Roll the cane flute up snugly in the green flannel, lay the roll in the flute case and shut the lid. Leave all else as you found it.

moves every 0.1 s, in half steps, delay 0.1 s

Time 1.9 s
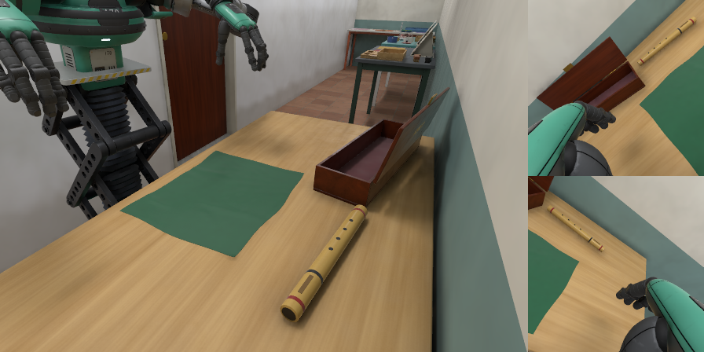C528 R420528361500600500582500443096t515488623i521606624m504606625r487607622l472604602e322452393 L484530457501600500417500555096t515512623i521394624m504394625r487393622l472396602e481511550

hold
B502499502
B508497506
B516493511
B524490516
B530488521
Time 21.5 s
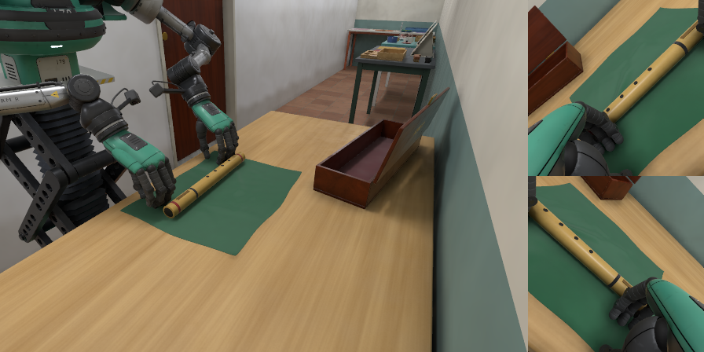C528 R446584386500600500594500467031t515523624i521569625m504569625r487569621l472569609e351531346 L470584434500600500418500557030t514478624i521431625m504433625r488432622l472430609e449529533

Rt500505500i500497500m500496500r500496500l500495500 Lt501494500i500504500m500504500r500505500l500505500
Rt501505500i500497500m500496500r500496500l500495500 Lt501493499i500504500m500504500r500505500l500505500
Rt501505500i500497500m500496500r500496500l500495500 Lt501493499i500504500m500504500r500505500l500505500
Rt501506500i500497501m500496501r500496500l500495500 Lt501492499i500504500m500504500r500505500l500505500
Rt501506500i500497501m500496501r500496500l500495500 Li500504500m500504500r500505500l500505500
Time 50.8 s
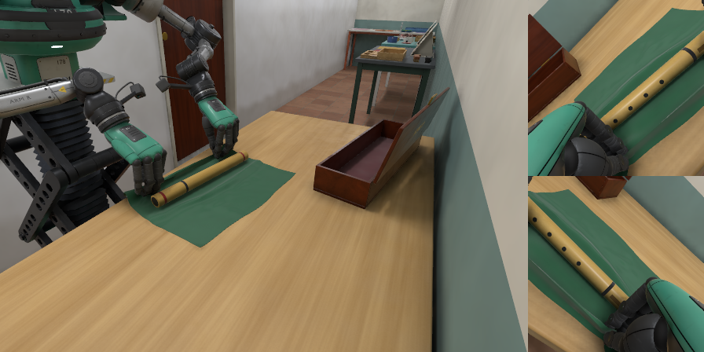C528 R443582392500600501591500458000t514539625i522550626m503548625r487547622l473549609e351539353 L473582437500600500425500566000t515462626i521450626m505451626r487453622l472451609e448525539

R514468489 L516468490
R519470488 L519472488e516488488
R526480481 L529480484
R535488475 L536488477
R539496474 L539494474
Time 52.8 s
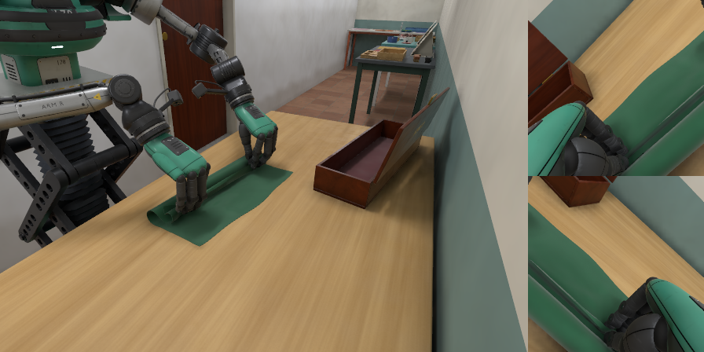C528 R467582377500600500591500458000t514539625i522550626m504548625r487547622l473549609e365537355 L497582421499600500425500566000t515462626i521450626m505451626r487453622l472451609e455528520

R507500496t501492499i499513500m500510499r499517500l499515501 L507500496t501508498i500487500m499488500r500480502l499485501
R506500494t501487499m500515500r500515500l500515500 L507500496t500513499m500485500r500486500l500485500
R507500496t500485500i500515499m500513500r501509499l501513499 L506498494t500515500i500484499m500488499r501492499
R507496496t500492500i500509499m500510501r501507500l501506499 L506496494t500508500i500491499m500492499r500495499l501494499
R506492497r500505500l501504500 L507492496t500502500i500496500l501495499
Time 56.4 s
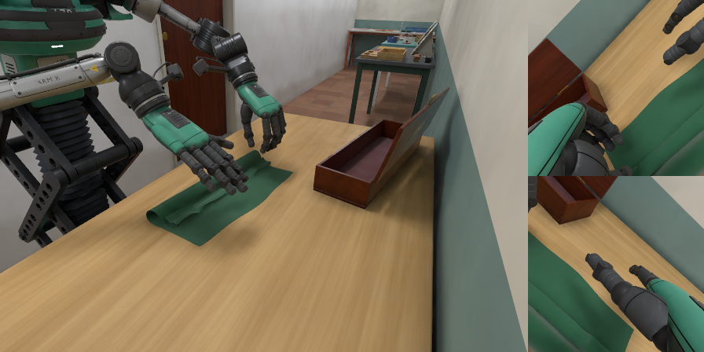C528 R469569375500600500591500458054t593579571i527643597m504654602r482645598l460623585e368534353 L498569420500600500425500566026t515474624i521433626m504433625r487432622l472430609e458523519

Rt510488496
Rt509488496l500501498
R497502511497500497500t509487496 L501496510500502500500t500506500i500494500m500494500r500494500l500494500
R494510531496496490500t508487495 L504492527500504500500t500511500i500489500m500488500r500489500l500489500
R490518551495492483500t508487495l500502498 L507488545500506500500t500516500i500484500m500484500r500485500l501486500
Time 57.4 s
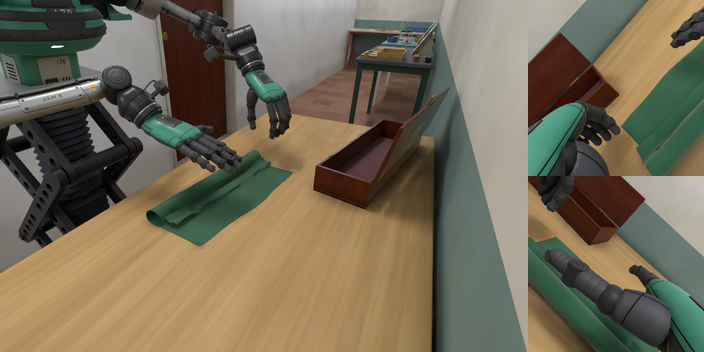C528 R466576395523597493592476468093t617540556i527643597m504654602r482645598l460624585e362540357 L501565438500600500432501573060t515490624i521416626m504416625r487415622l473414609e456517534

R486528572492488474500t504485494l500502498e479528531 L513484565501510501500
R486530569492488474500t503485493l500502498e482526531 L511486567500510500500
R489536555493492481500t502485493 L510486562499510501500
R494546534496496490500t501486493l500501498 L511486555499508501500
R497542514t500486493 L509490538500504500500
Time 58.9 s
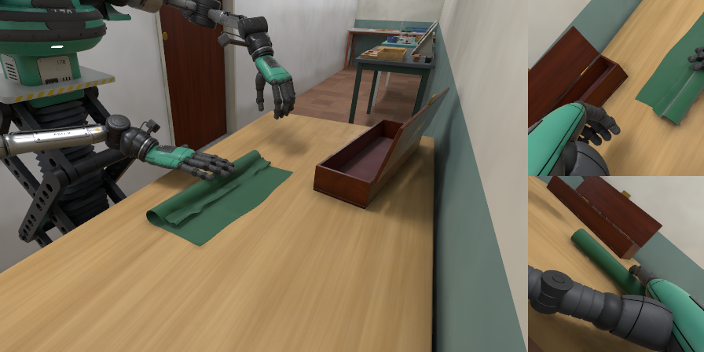C528 R464596411544589490587455481096t621500535i527644597m504654602r482645598l460622586e355549367 L505560459500600500440500580060t515491624i521416626m504416625r487415622l473413609e448505551

R513506490t500499500l500501498
R522506485l500501498
R520506486t499495499e517494495
R510504493l500501498
hold
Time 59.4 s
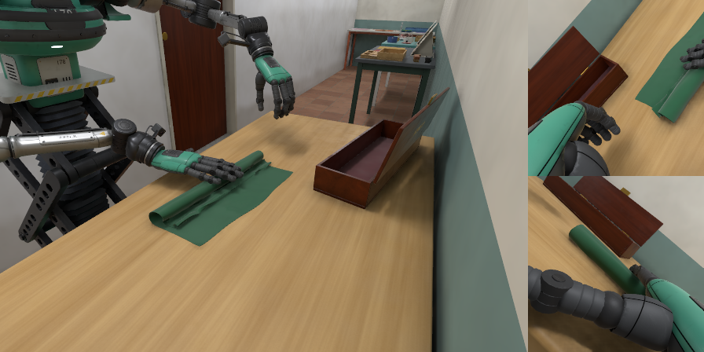C528 R468597408544589489587454481096t621500536i527644596m504654602r482645598l460624584e358549367 L505560459500600500440500580060t515491624i521416626m504416625r487415622l473413609e449505551

hold
hold
hold
hold
hold
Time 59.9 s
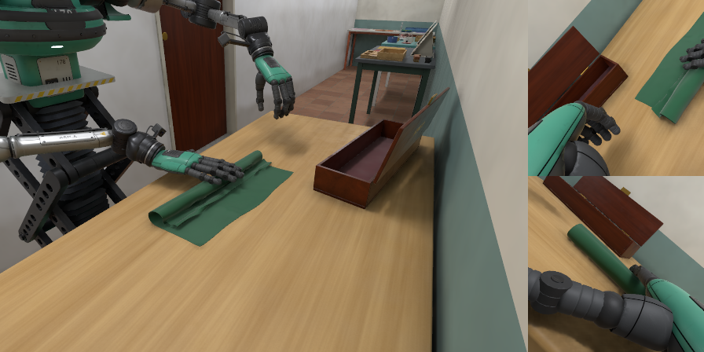C528 R468597408544589489587454481096t621500538i527644596m504654602r482645598l460624584e358549367 L505560459500600500440500580060t515491624i521416626m504416625r487415622l473413609e449505551

hold
Rl499501498
hold
hold
hold
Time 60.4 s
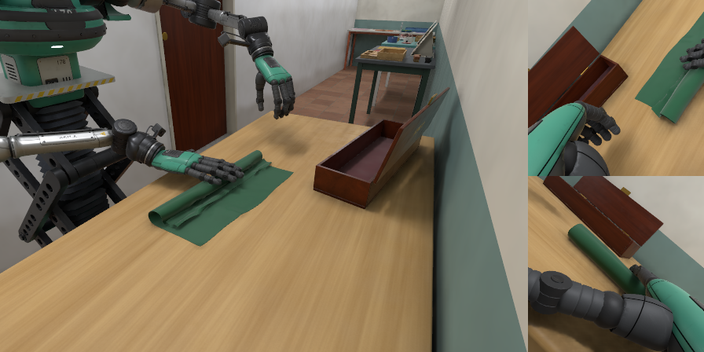C528 R468597408544589489587454481096t621500538i527644596m504654602r482645598l460624585e358549367 L505560459500600500440500580060t515491624i521416626m504416625r487415622l473413609e449505551

hold
hold
R500502500
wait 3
Rl500502498
R503502497
R512504492
R519504488l500501498
R523506486l500500499
R523504486l500499501
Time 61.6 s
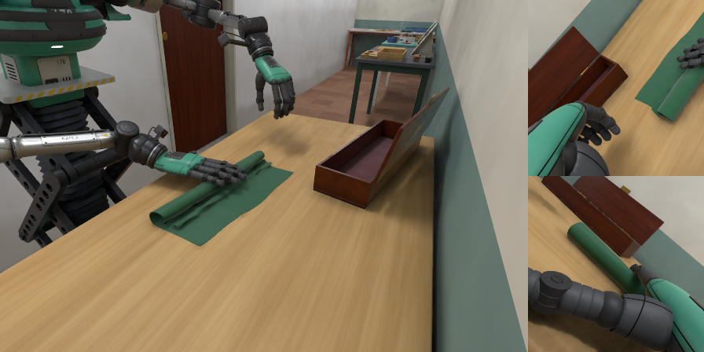C528 R470597407544589490587455481096t621500538i527645595m504654602r482645598l460625582e359548367 L505560459500600500440500580060t515491624i521416626m504416625r487415622l473413609e449505551

R523504486l500498503
R519504488
hold
hold
hold
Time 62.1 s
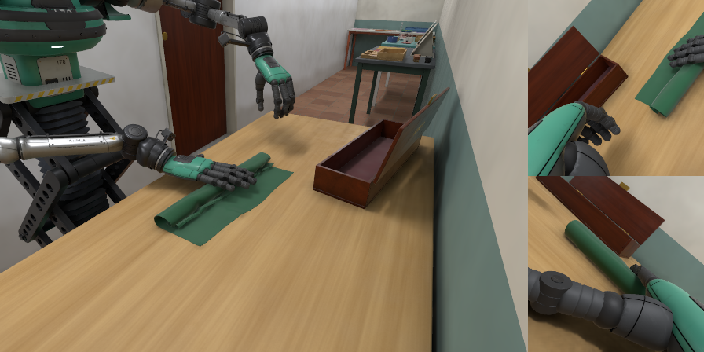C528 R475598404545589490587454481096t621500538i527644595m504654602r482645598l460624584e362548367 L505560459500600500440500580060t515491624i521416626m504416625r487415622l473413609e449505551

R509504495
R519504488
R522504485
R523504486
R524504485
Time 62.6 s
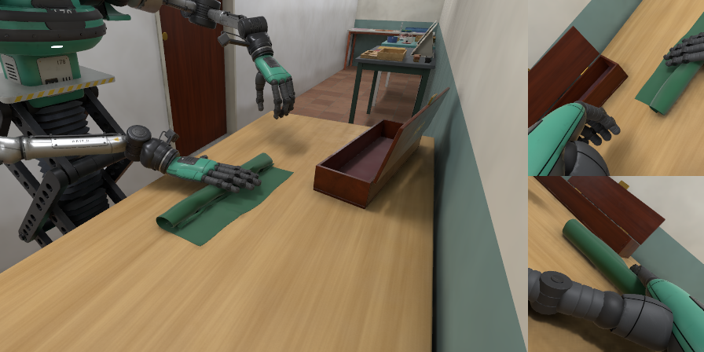C528 R478598402544589489587454481096t621500538i527644596m504654602r482645598l460624584e364548368 L505560459500600500440500580060t515491624i521416626m504416625r487415622l473413609e449505551

R522504485
R512504492
Rl500500499
R500504500
Ri500498503l500499500
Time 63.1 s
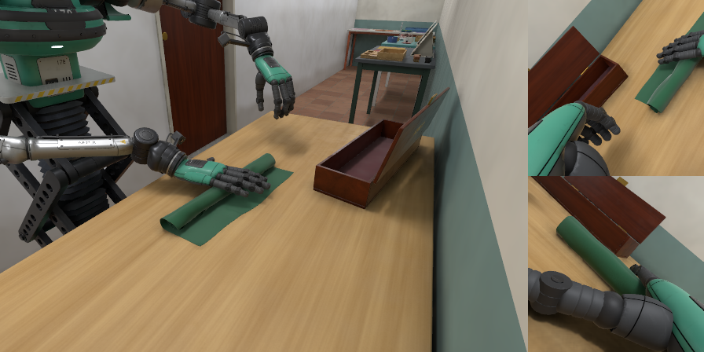C528 R482598399544589490587454481096t621500538i527644596m504654602r482645598l460623585e367547368 L505560459500600500440500580060t515491624i521416626m504416625r487415622l473413609e449505551

Rl500500501
R503504497l500499502
R512506492l500500501e513494496
R520506486i500499500l500501499
R524504485i500501498
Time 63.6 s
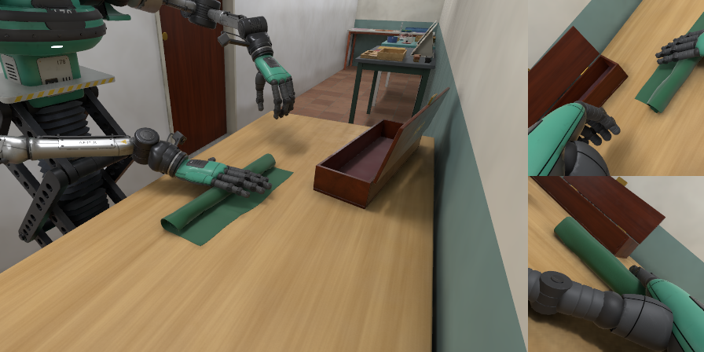C528 R483598399545589490587454481096t621500538i527644597m504654602r482645598l460623586e368546368 L505560459500600500440500580060t515491624i521416626m504416625r487415622l473413609e449505551

R526502484l500501498
R526500484i500501500l500501498
R524496485i500499501
R523490486l500501498
R517478489i500500499
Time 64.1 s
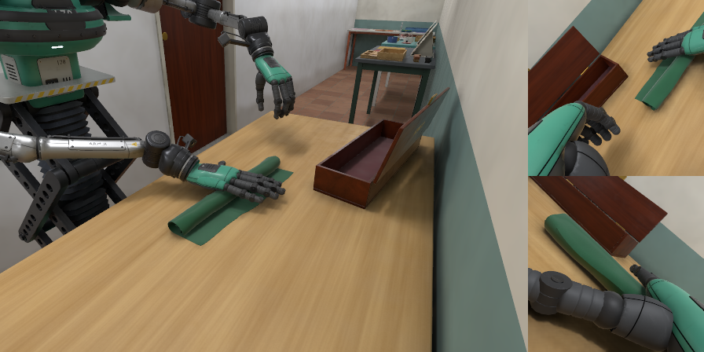C528 R490598394544589490587455481096t621500538i527644596m504654602r482645598l460623586e373545368 L505560459500600500440500580060t515491624i521416626m504416625r487415622l473413609e449505551

R509460495i500501500
R500460497i500500501l500502498
R499478499i500499501
Ri500501499
Ri500500499l499501498
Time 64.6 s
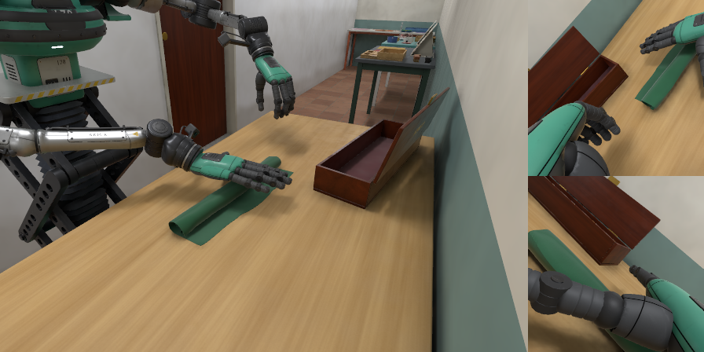C528 R492591392544589490587455481096t621500538i527643597m504654602r482645598l460623585e374543366 L505560459500600500440500580060t515491624i521416626m504416625r487415622l473413609e449505551

Rl499501498
R490498507i500499500e497496494
R471500519i500500501l500502498
R450500531i500499501
R433502542i500499501
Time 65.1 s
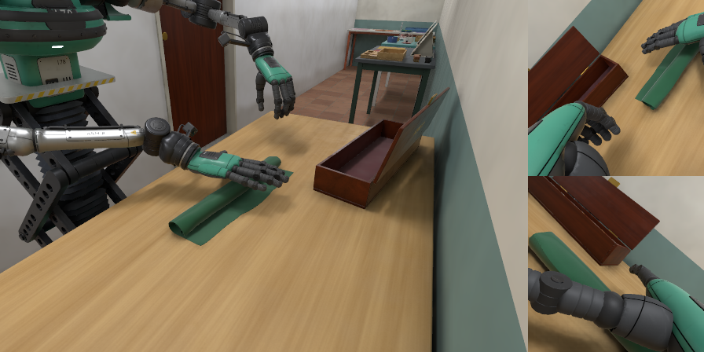C528 R490590394544589490587455481096t621500538i527644596m504654602r482645598l460623586e373542365 L505560459500600500440500580060t515491624i521416626m504416625r487415622l473413609e448505551

R434506541i500500499l500501498
R455518529i500501499
R478524515l499500500e489506503
R491522505l500498502
R501516499
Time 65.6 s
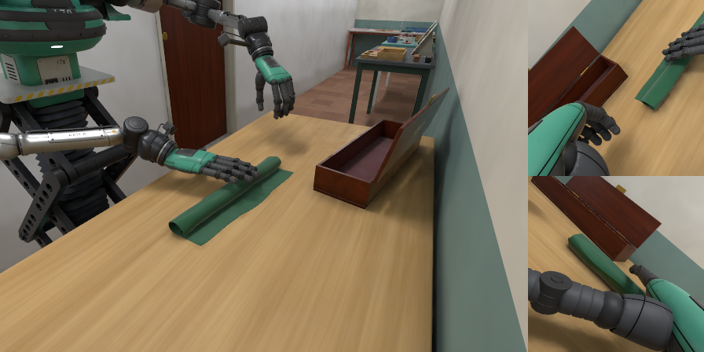C528 R477594403544589490587455481096t621500538i527644596m504654602r482645598l460625583e364546366 L505560459500600500440500580060t515491624i521416626m504416625r487415622l473413609e448505551

R510508493l500499501
R517506489
R524506485
R530506482
R530508482
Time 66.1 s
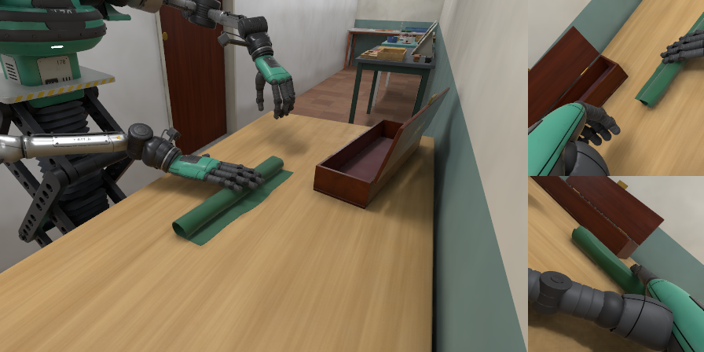C528 R480596400544589490587454481096t621500538i527645595m504654602r482645598l460623584e366546366 L505560459500600500440500580060t515491624i521416626m504416625r487415622l473413609e449505551

R523506484
hold
R503502497
hold
hold
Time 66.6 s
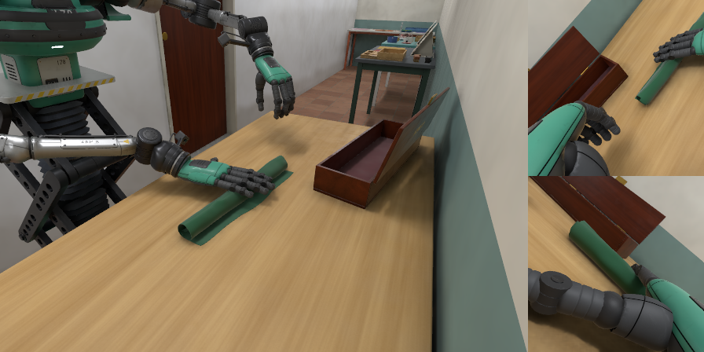C528 R485597397544589490587454481096t621500538i527645595m504654602r482645598l460623584e369546367 L505560459500600500440500580060t515491624i521416626m504416625r487415622l473413609e449505551

hold
hold
R509504495
R517506489
R526506484
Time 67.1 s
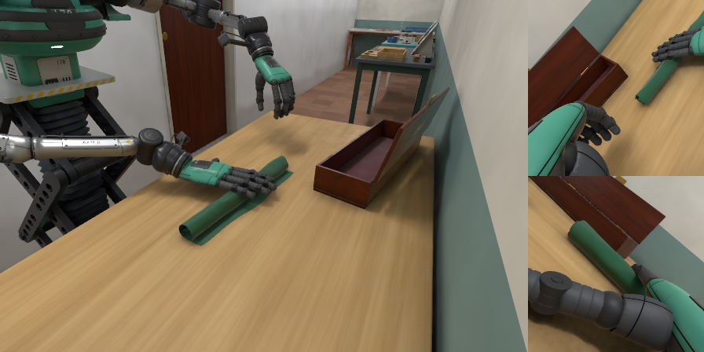C528 R486597397545589490587454481096t621500538i527645595m504654602r482645598l460623584e370546367 L505560459500600500440500580060t515491624i521416626m504416625r487415622l473413609e449505551

R530506479
R534506478e528488501
R534506478e530486502
R536506477l501499501
R536504477
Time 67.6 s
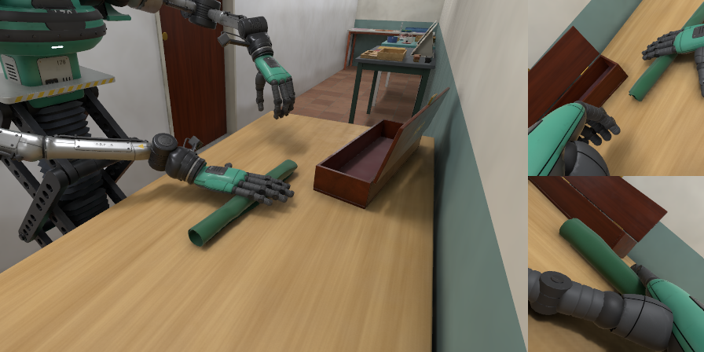C528 R495598391545589490587454481096t621500538i527645595m504654602r482645598l460623584e376543368 L505560459500600500440500580060t515491624i521416626m504416625r487415622l473413609e449505551

R534504478
R534502478
R534500478
R500504500500500500500
hold
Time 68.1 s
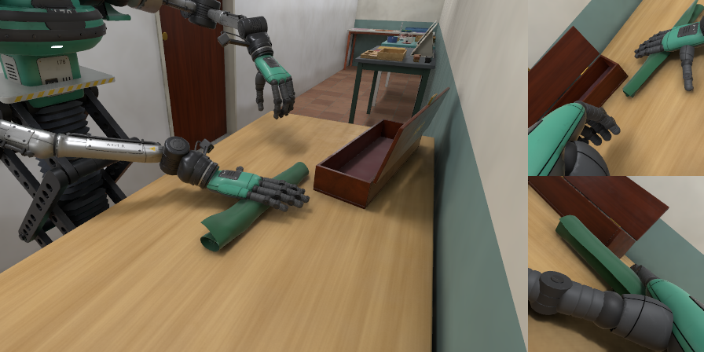C528 R501597387545589490587454481096t621499538i527644595m504654602r482645597l460623585e382541370 L505560459500600500440500580060t515491624i521416626m504416625r487415622l473413609e449505551

hold
hold
hold
R499488501
R500476500
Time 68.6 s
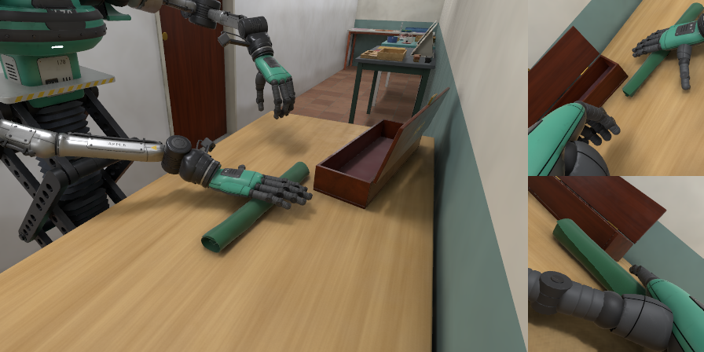C528 R503596387546588490586453481096t621499538i527644596m504654602r482645597l460623585e382541371 L505560459500600500440500580060t515491624i521416626m504416625r487415622l473413609e449505551

R500460500
R499454499
R499468499
hold
hold
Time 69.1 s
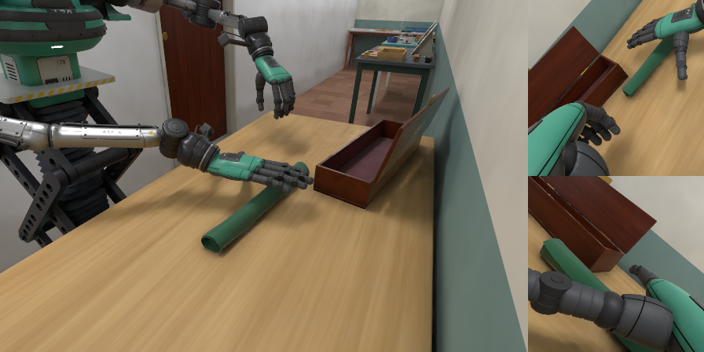C528 R502587387546588490586453481096t621499538i527644596m504654602r482645597l460623585e381539367 L505560459500600500440500580060t515491624i521416626m504416625r487415622l473413609e449505551

hold
hold
R475490477 L491498479
R449480455500500503500e452486444 L483500456
R431478439e436478433 L476500443500496500500
R424478435e427474435 L476498440500490500500
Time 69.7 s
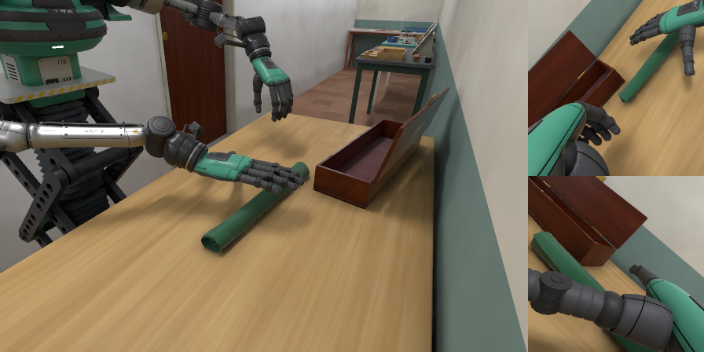C528 R495585381545589490587454481096t621499538i527644596m504654602r482645597l461623585e376538361 L503560453500600500439500579060t515491624i521416626m504416625r487415622l473413609e450507549

R422480433 L476496440501484499500
R421484435 L476500440501480499500
R422486433501498501500 L476500437500478500500
R420490433 L475500436500480500500
R421490432501500501500 L473500434500480500500
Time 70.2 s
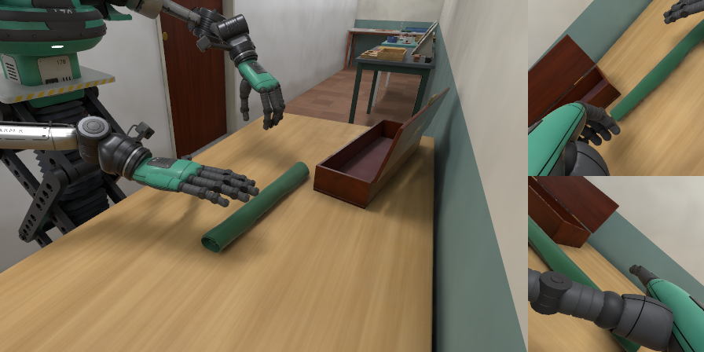C528 R474580363545589490587454481096t621499538i527644596m504654602r482645597l461623585e355530346 L496560436500600500427500568060t515491624i521416626m504416625r487415622l473413609e455515537

R421490432e424448467 L473500434500478500500
R421488432e427442473 L475500436501478499500
R420490433e428442480 L476500437501480499500
R421490435 L475498436501480499500
R422492436 L473500437500480500500
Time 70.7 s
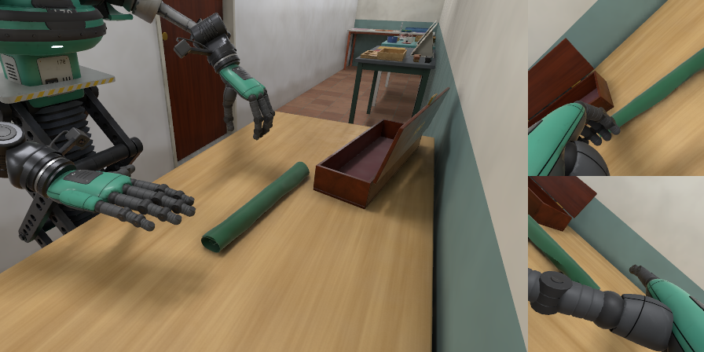C528 R453577345545589490587454481096t621499538i527644596m504654602r482645597l461623585e334517338 L490560419500600500415500552060t515491624i521416626m504416625r487415622l473413609e459523518

R431490442 L477498444499482499500e503508434
R444492453 L481500454499486499500
R468496472 L489500474500492500500
hold
hold
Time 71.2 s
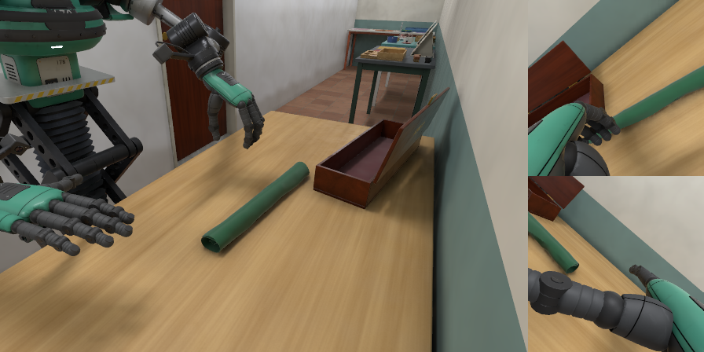C528 R439575333545589491587454481096t621499538i527644597m504654602r482645597l461623585e322504337 L485560407500600500409500540060t515491624i521416626m504416625r487415622l473413609e459526502

hold
hold
hold
B502501498
B509503492
L503500500 B518507484
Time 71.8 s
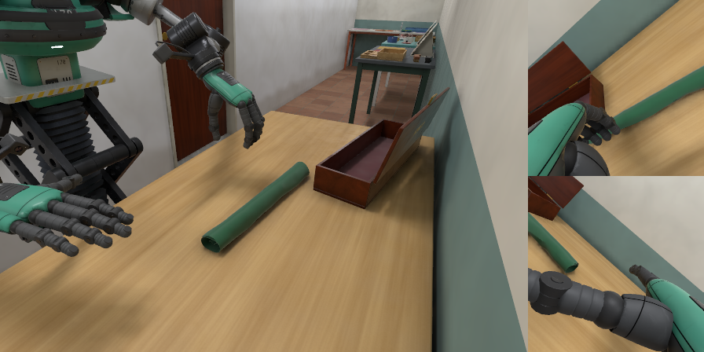C528 R439575333545589490587454481096t621499538i527644597m504654602r482645597l461623585e322504337 L485560407500600500409500541060t515491624i521416626m504416625r487415622l473413609e459526502

B526510477
B531511473
B534512471
B533512471
B529510474
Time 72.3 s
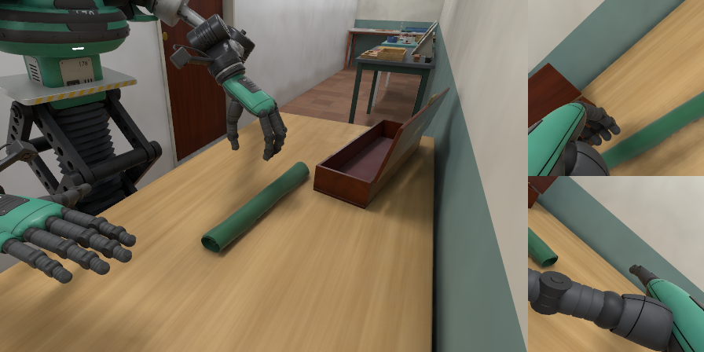C528 R443575324543589486585454474096t621499538i527644597m504654602r482645597l461623585e326504339 L496561394500600500413500549060t515491624i521416626m504416625r487415622l473413609e478526491

B522508480
R496498501500500500500 B514505488
hold
Rt500499499
hold
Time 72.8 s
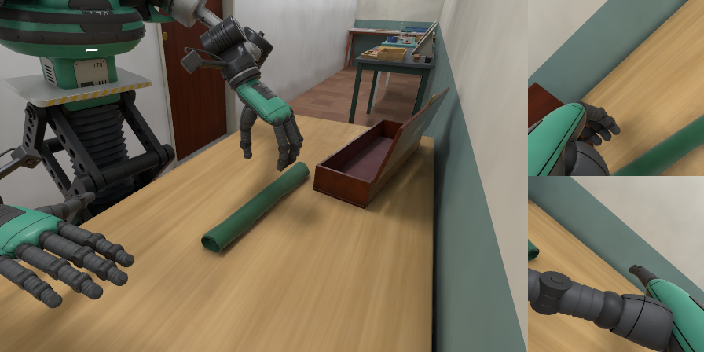C528 R445575318542589484583455468096t621499538i527644597m504654602r482645597l461623585e330504340 L502561385500600500416499554060t515491624i521416626m504416625r487415622l473413609e490526482

hold
hold
hold
hold
hold
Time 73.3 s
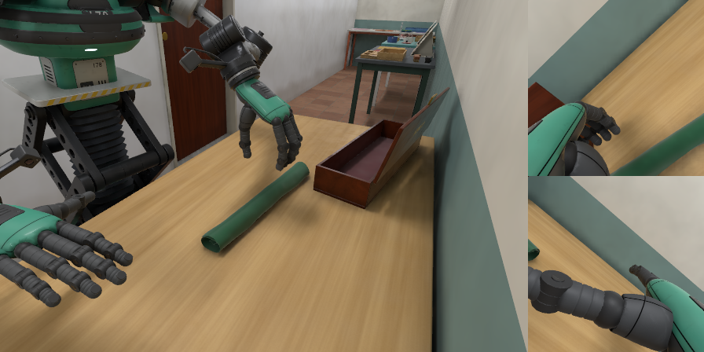C528 R445575318542589484583455468096t622501538i527644597m504654602r482645597l461623585e330504340 L502561385500600500416500554060t515491624i521416626m504416625r487415622l473413609e490526482

L500526500
L501554501500498500500
L501572501500496500500
L500576500
L497566500
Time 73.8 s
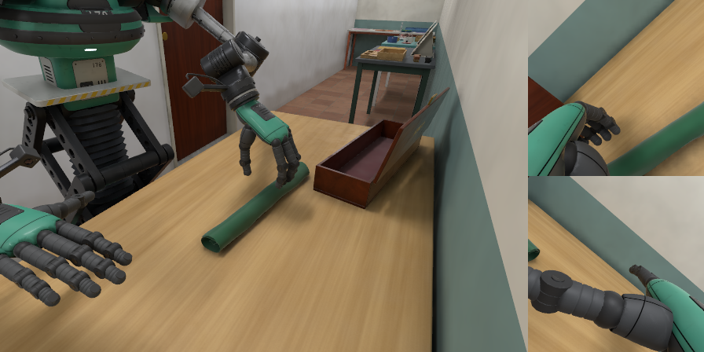C528 R445575318542589484583455468096t622501538i527644597m504654602r482645597l461623585e330504340 L502570385500600500415500553060t515491624i521416626m504416625r487415622l473413609e488529483

L499548501
L500532500
L500520500e500500500
L500510500
hold
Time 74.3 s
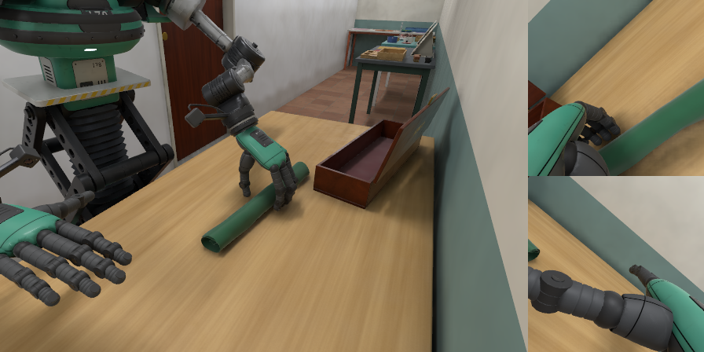C528 R445575318542589484583455468096t622501538i527644597m504654602r482645597l461623585e330504340 L502583385500600500415500552060t515491624i521416626m504416625r487415622l473413609e485533484

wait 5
L501500501
hold
hold
hold
L500498500t500493500i500505500m500505500r500505500l500505500
Lt500488500i500511500m500511500r500511500l500511500
Lt500487500i500512500m500512500r500512500l500511500
